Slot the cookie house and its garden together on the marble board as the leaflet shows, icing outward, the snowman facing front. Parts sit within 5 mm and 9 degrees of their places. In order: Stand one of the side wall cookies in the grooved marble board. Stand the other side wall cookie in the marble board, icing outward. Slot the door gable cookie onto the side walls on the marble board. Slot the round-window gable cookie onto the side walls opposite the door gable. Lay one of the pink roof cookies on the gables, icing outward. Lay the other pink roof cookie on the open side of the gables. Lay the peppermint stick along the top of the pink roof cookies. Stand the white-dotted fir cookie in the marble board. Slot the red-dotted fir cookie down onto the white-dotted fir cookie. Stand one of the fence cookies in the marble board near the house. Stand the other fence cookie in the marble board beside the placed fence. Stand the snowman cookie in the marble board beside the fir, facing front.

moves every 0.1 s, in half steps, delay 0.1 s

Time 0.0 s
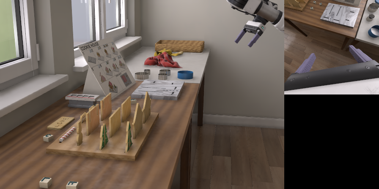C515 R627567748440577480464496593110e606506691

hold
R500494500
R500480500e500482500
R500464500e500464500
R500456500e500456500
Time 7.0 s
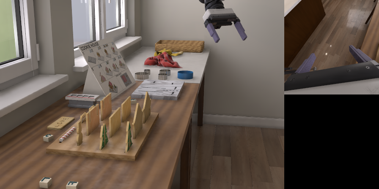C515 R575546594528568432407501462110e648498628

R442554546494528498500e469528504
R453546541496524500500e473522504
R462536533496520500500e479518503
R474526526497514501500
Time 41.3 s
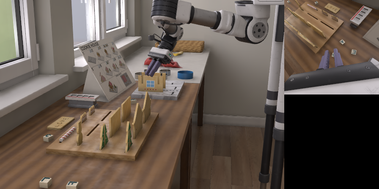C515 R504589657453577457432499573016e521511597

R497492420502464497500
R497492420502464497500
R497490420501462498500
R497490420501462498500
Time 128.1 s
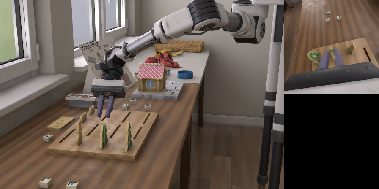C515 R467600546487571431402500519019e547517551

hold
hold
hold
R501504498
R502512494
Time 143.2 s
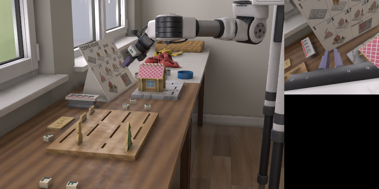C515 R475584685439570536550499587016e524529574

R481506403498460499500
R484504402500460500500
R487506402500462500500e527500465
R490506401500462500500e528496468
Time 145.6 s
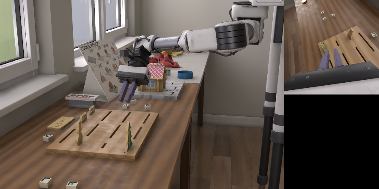C515 R485591555475571435407500536016e568529537

R517524428500476500500
R511530450500486500500
R504528467500492500500
R500518486
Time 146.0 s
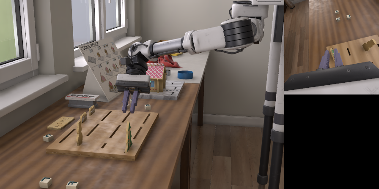C515 R488596541485571431402500521016e571532536

R498510496
R500504500
hold
hold
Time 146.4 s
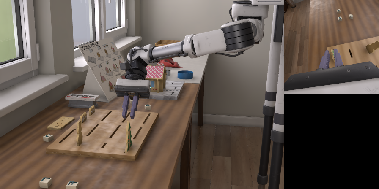C515 R488598540486571431402500520016e571532536

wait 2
R500504500
R499510497
R500520493
R499528490
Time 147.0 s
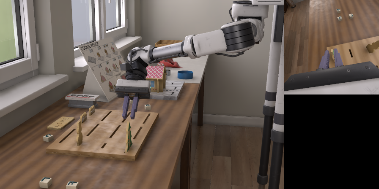C515 R488600540486571431402500520016e571534536

R499530487
R499526490
R500518493
R498510496
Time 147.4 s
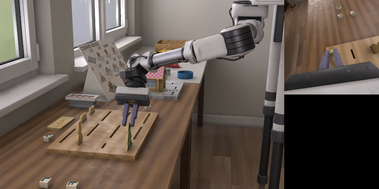C515 R488606537486571431402500520016e571536536

hold
hold
R502500501500500500492
hold
hold
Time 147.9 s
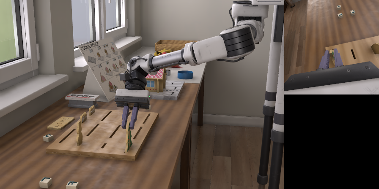C515 R488606537486571431402500520016e571537536

hold
hold
hold
R500496500
R500490500
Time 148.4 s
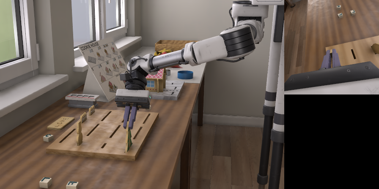C515 R488606537486571431402500520006e571537536

R500482500
R500472500
R499456502
R498444506
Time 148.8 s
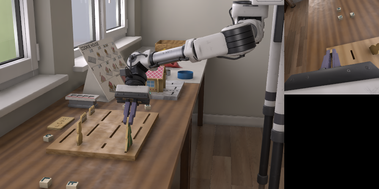C515 R488600537486571431402500520006e572533535

R494442520500504500500
R490448541500508500500
R483458567500512500500
R479470589500514500500
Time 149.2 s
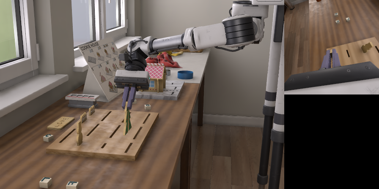C515 R486589546482571432403500525006e569528536

R474478600500518500500e445480527
R474482607500520500500e441460533
R475484610500520500500e438462538
R476486613500520500500e435476542
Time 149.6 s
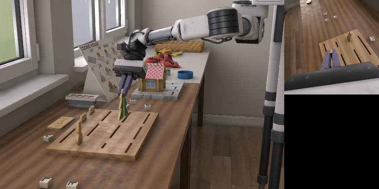C515 R480585568473571435408500538006e557522543

R476486613500520500500e434464551
R478486612500520500500e438462553
R481484611500520500500
R483484612500520500500
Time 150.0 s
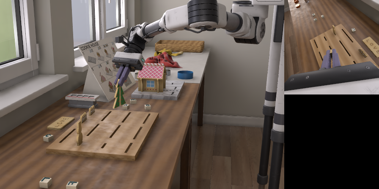C515 R476582592464571440414500552006e543516554

R483484612500522500500
R485484614500522500500
R487484613500522500500
R490484612500520500500
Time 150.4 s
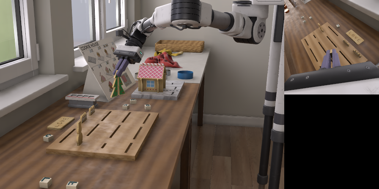C515 R472578617454571446424500565006e531515567

R492484613500520500500e458466577
R495484616500522500500e463462581
R501482614500522500500e466480576
R503486614503522499500
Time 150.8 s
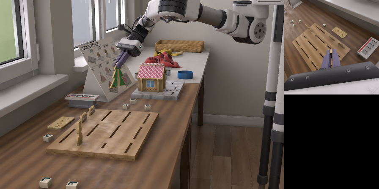C515 R471575641447571453435500576006e523510583

R503484614503522499500
R508484614500522500500
R512482615500522500500
R515484614500522500500
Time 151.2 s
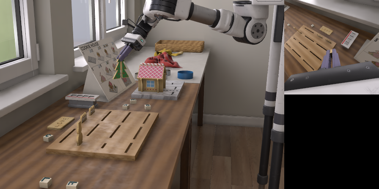C515 R473571666440571463448500585006e517510600

R517484611500522500500
R522484611500522500500
R523482612502522501500
R526484612502522501500
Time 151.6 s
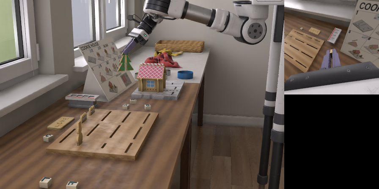C515 R477568690435571473462500592006e514510617

R532484610500522500500
R534484610500522500500
R536484608500522500500
R538486607500522500500
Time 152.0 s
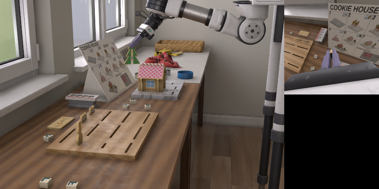C515 R484564713432571484477500597006e515510634

R540492608500522500500
R543496608502522501500
R544504606502522501500
R546512603500522500500
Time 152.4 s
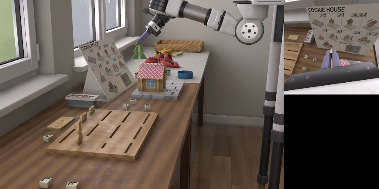C515 R493563736430571495493500600006e519511651

R546524603500522500500
R545530600500522500500
R546532598501522498500
R545536593503520499500
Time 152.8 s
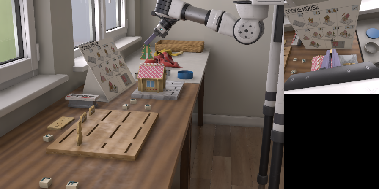C515 R503569758430571506509501600006e526517667

R538542581502516501500
R531548563500514500500
R519544541
R509536520500504500500
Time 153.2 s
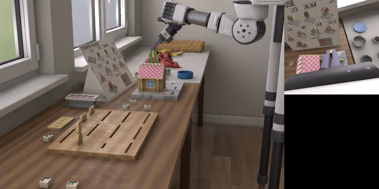C515 R509579772431571512518500598006e532523677

R503522507
R502512501
hold
hold
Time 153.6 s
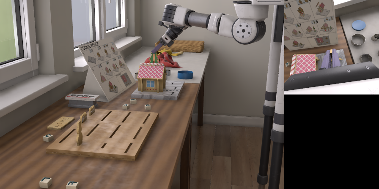C515 R510582773431571513519500598006e532525678

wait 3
R501502498
R501506498502502501500
R501516498
R504524498
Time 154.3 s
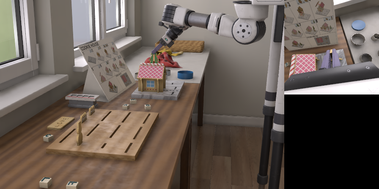C515 R510583772431571514520500598006e532526678

R503532499
R502534501502502501500
R500532500
R501524498
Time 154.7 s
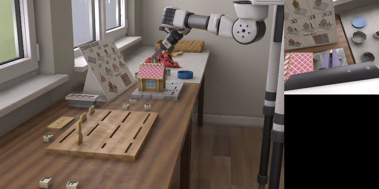C515 R510590772431570515520499598006e531529678

R500514500
R500506500
R500502500
hold
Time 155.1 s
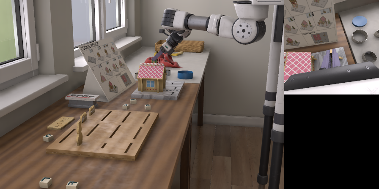C515 R511592772431570515521499598006e531530678

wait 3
R500500500
R500502500
R502506501
R502510501
R502510501
R500510500
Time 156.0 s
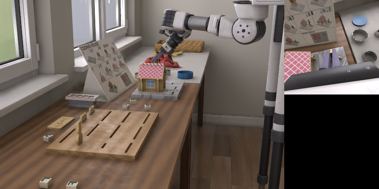C515 R511594772431570515521499598006e532531678

R500510500
R500510500
R500510500
R500512500
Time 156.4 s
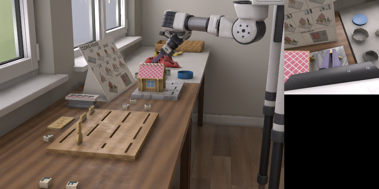C515 R511596773431570515521499598006e532532679

R500512500
R500510500
R500510500
R500510500
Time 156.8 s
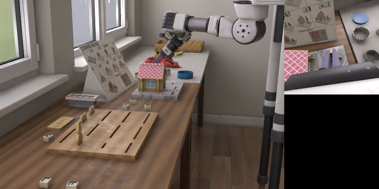C515 R511598773431570515520499598006e532533679

R500512500
R500510500
R500510500
R500510500
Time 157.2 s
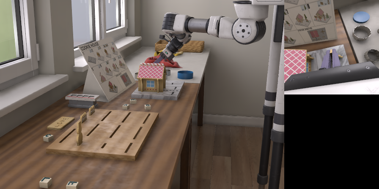C515 R511600773431570515520499598006e532535679

R500510500
R500510500
R500508500
R500506500
